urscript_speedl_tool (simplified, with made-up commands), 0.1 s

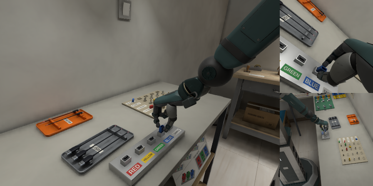R 86 275 443, -3 100 2, -70 -4 71, 7, tips 15 32 124, 15 62 125, 7 45 66. Base. Camera 328, 2 35 94, 100 -5 0

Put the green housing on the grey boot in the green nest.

speedl(in_tool([0.000, 0.003, -0.065, 0.00, 0.00, 0.00]), a=5)
rq_move(233)
set_thumb([0.000, 0.000, 0.000])
set_index([0.000, 0.000, 0.000])
set_middle([-0.005, 0.010, 0.001])
set_base([0.000, 0.000, 0.00])
